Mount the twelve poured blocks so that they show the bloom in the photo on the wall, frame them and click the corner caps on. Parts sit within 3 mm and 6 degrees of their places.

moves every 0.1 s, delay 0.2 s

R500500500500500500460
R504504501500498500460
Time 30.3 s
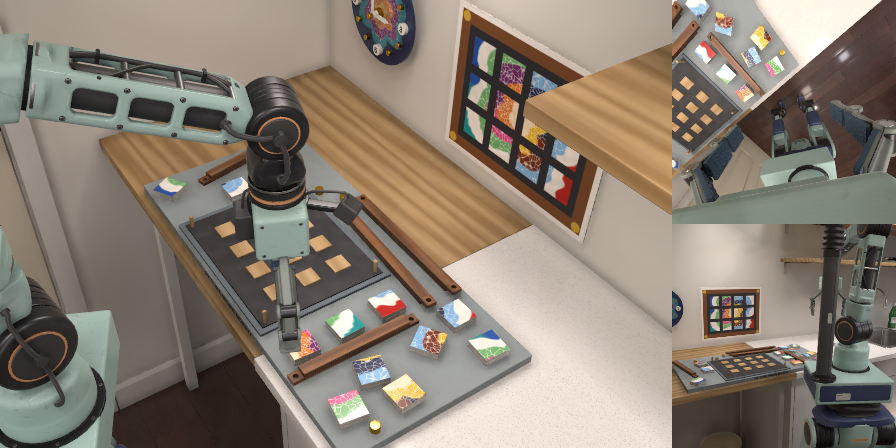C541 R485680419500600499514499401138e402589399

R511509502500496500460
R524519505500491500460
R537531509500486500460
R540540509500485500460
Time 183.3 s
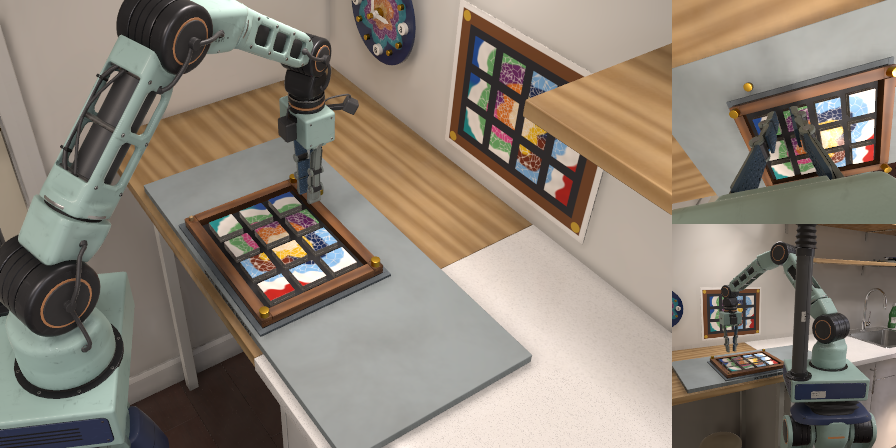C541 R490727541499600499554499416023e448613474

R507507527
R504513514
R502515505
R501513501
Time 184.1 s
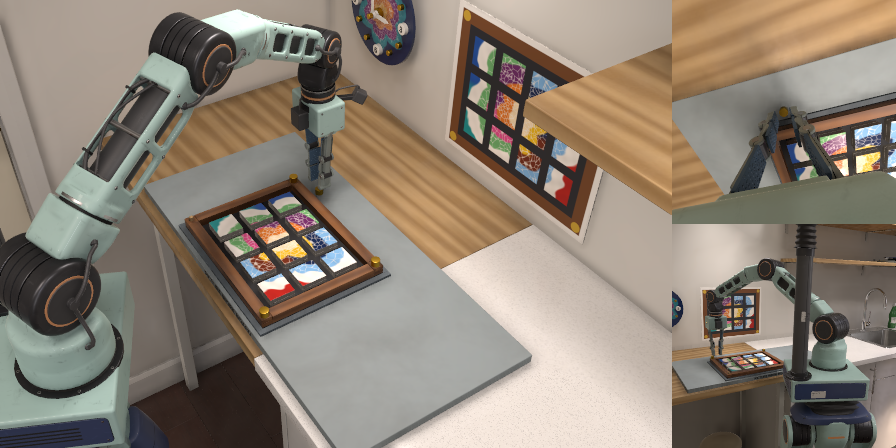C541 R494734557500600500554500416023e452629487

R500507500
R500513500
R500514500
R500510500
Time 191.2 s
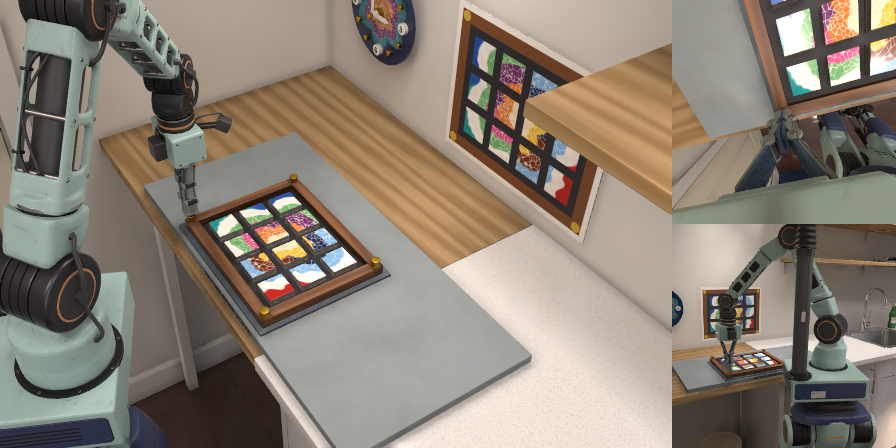C541 R433730529500600500554500416000e423599467

R500511500
R500513500
R500515500
hold
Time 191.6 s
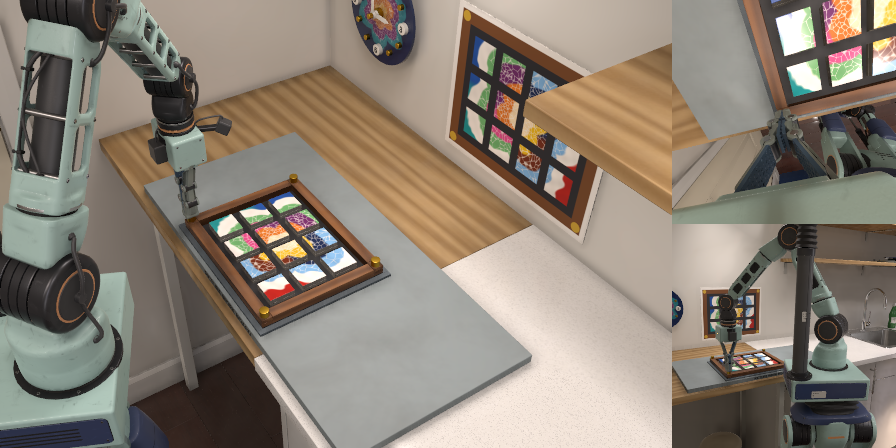C541 R433732529500600501554501416000e423600468

R500514500499500500500
hold
hold
R501508500
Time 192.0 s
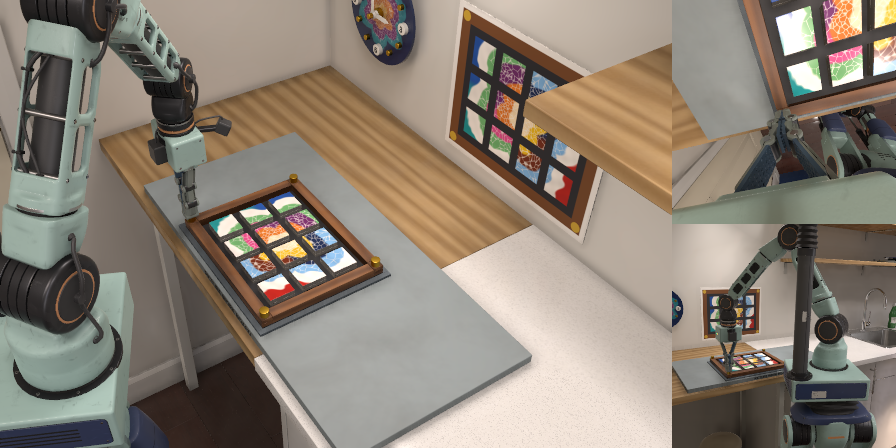C541 R433732529500600501555500416000e423600468

R501502500
R500499500
R500497500500500500519
R500497500
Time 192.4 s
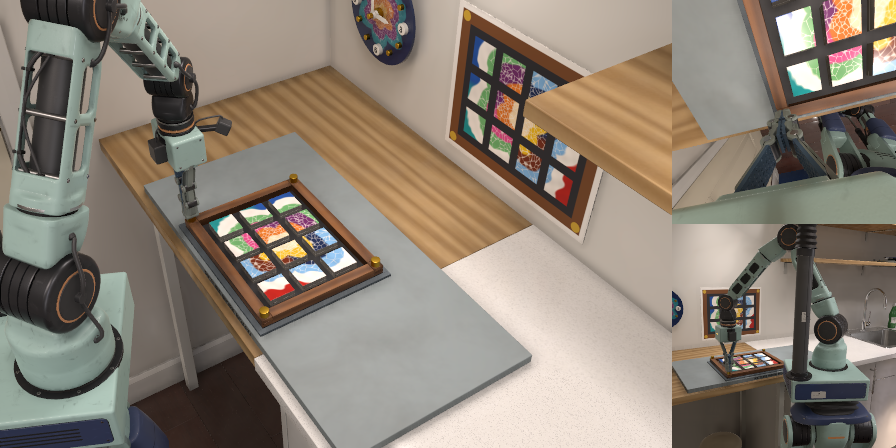C541 R433732529500600500555500416000e423600468

hold
hold
hold
hold
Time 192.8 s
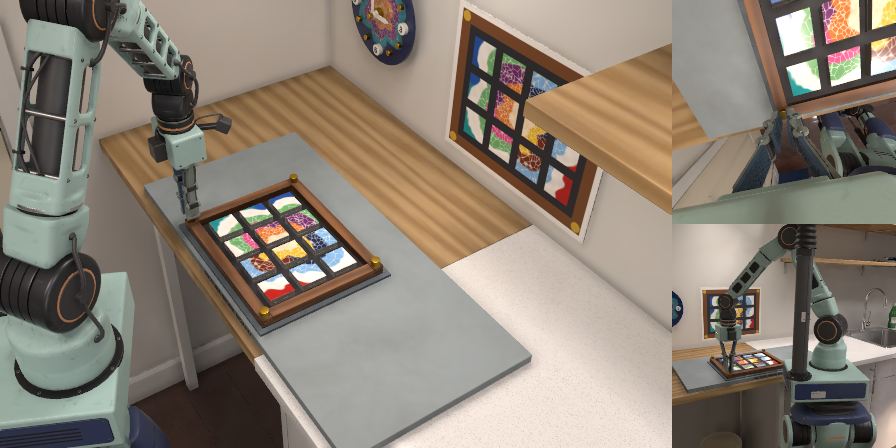C541 R433731529500600500554500416017e423599467

hold
R500503500
R500506500
R500507500
R500505500
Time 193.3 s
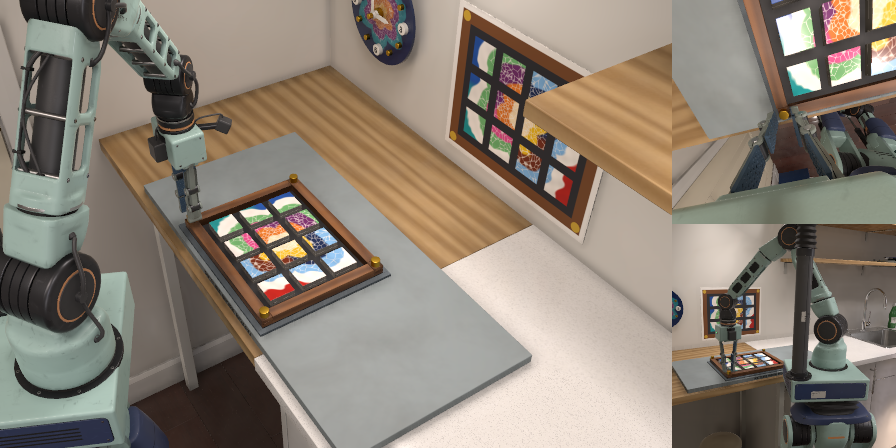C541 R433731529500600500554500416025e423600467

hold
hold
R500500500500500500485
hold
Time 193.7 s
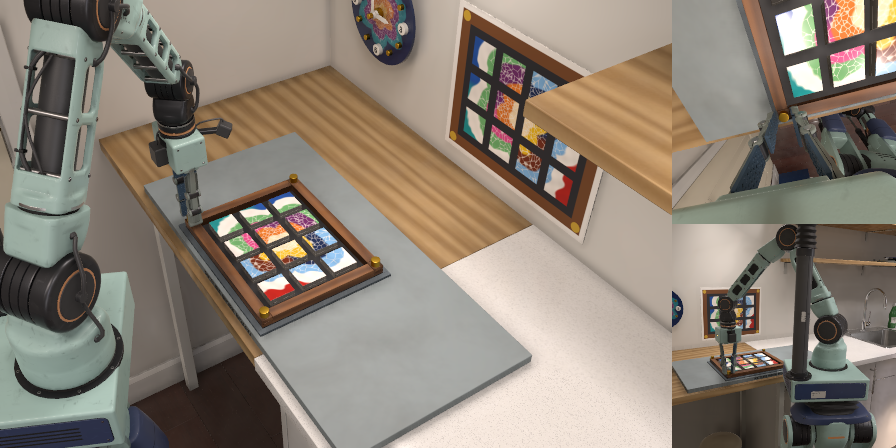C541 R433733529500600500555500416025e423600469

hold
hold
hold
hold
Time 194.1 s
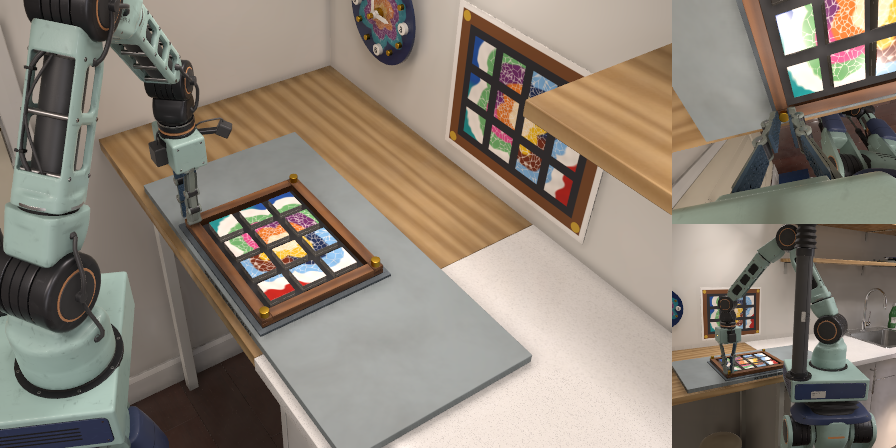C541 R433733529500600500555500416016e423600469

R500500500500500500490
R500499500
R500498500
R500497500
hold
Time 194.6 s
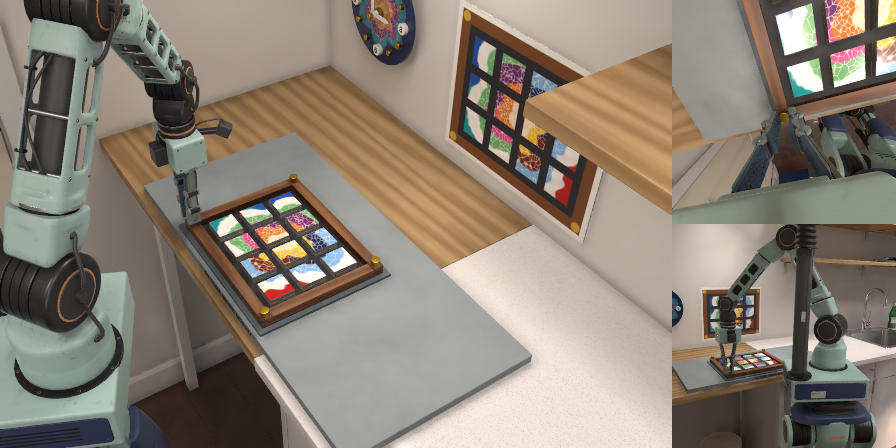C541 R433733529500600500554500416015e423600469

hold
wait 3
R500500500
hold
hold
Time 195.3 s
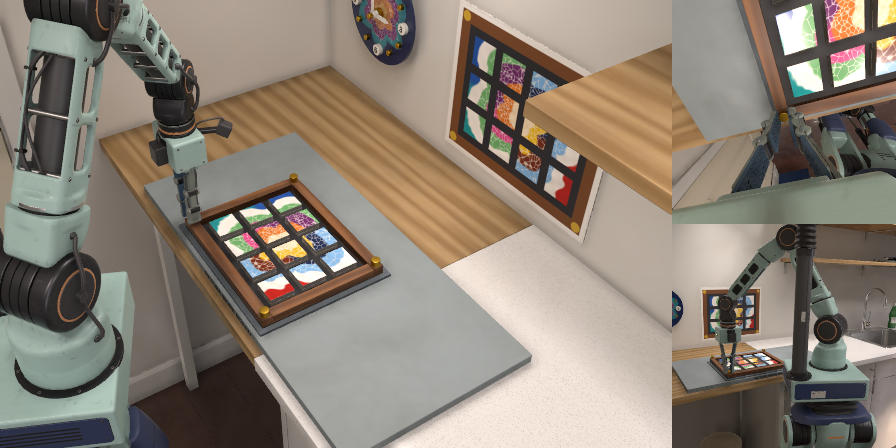C541 R433733529500600500554500416015e423600468

hold
R500499500500500500510
R500498500500500500508
R500499499
hold
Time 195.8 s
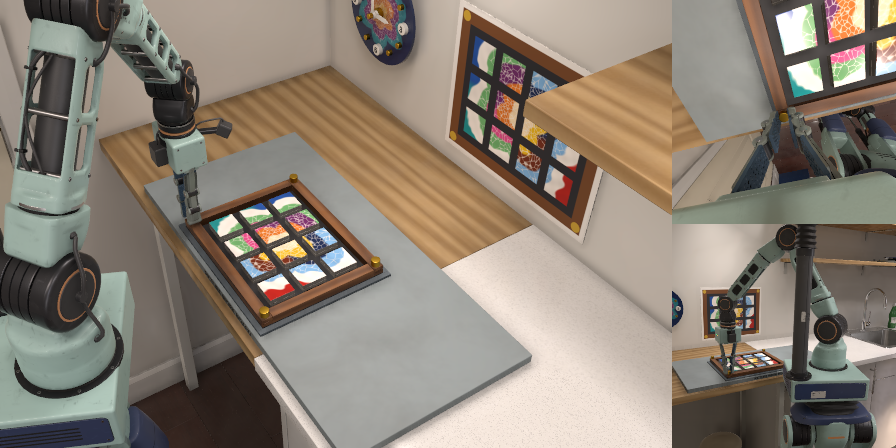C541 R433733530500600500554500416017e423600469

hold
R500497500
R500493500
R500485499
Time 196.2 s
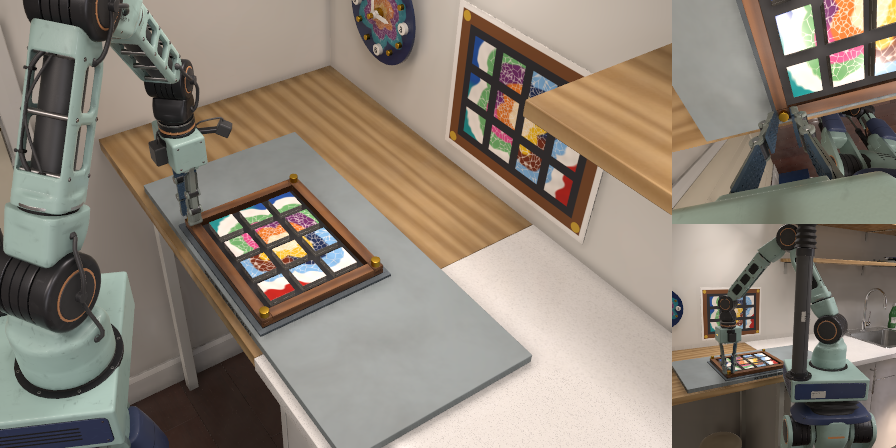C541 R433733529500600500554500416023e423600468

R500477498
R499469493
R497465486
R497474487
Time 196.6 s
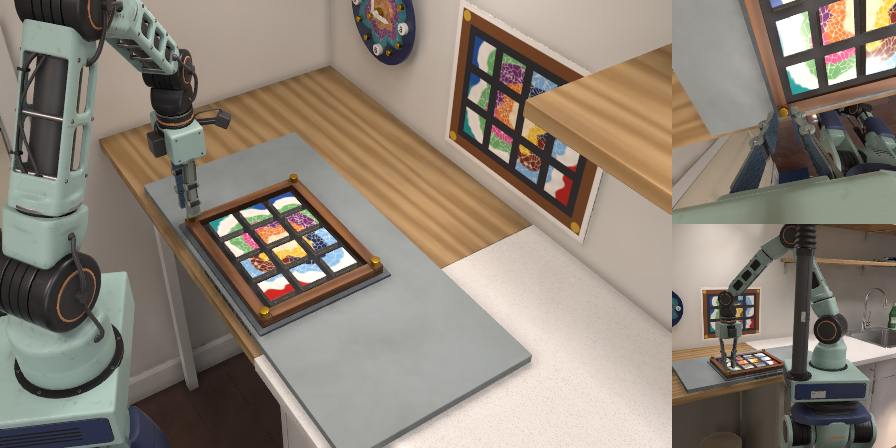C541 R433727529500600500554500416023e422598464

R498489494e504497488
Re513501497
Re514502499
Re513502498
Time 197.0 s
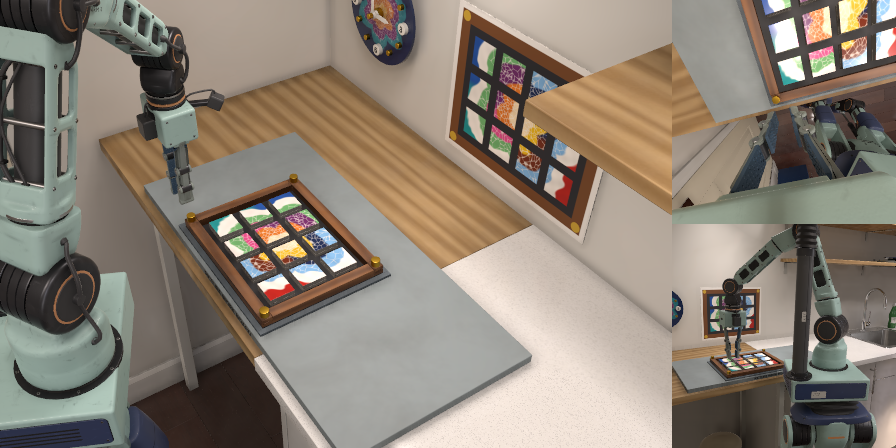C541 R432716524500600500555500416023e419594454

Re513502498
R500501500e514502498
Re515503498
Re516503498
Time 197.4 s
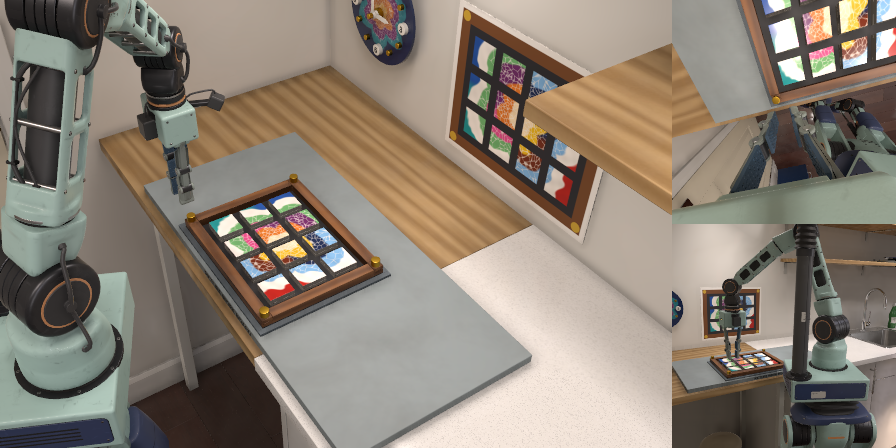C541 R432716525500600500554500416023e425595454

R499499498500500500540e514503496
R497487487500500500540e496494482
R494474475500500500540
R493473475500500500540
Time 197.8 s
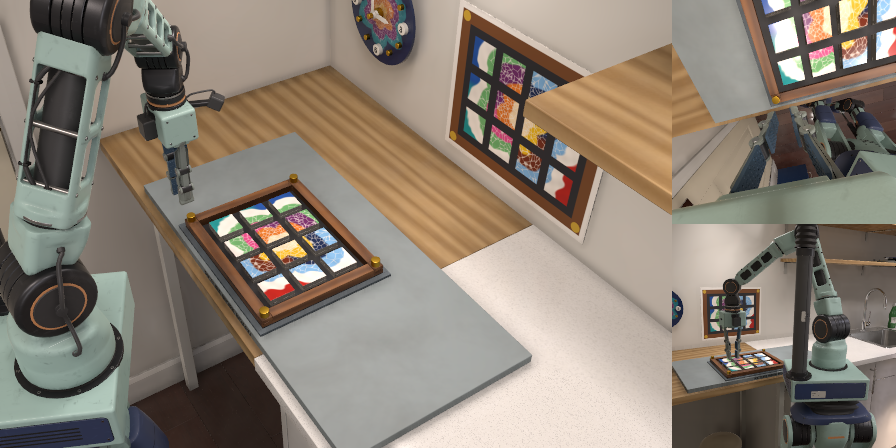C541 R432716524500600500554500416025e431596452

R495482484500500500540
R499491493499500500540
R500497497499500500540
R500499500500500501540
